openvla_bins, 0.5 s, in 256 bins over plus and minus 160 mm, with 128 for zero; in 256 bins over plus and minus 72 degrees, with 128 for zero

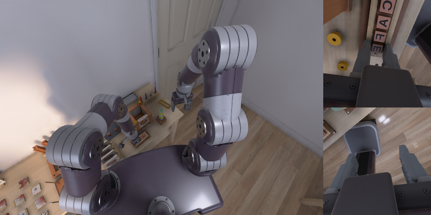R 104 -3 719, 0 54 84, 96 -24 15, 76. L -178 232 876, 0 53 85, 66 64 -40, 25. Base. Camera 902, 0 -53 -85

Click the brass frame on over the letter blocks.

108 112 216 128 116 109 168 110 107 107 129 129 128 255 128 128 128
